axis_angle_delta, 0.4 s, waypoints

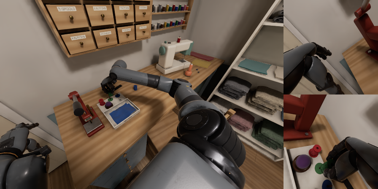R 654 -216 99, -1 1 -100, 80 61 0, 22, tips 16 27 123, 25 64 125, 6 67 124, -14 59 121. L 518 167 156, 43 0 -90, -90 1 -43, 96, tips 17 13 122, 29 -106 123, 6 -107 125, -18 -107 121. Base. Head -41 43. Camera 113 -54 556, 55 -48 -69, -66 -75 0

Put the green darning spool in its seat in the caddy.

right position: 1.6 0.4 -1.3; rotation: -0.01 -0.27 -0.96 2.3; gripper: 0.7; thumb: 0.1 1.2 -0.3; index: -0.1 -0.8 -0.2; middle: 0.0 -0.4 -0.1; ring: 0.0 0.0 0.0
left position: 0.0 0.0 0.0
base: 0.0 0.0 0.0
